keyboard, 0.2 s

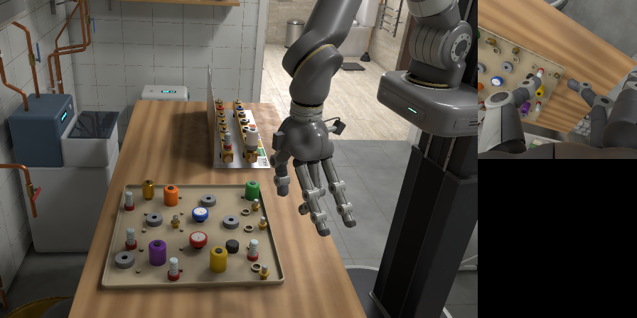R 143 483 752, 1 100 -1, 49 -2 -87, 50, tips 0 -44 176, 30 125 157, 0 30 178, -30 125 157. Base. Camera 677, 3 47 88, 100 -6 0

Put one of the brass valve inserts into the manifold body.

> a7 f10 s4 q2 x14 thumb 0 7 0
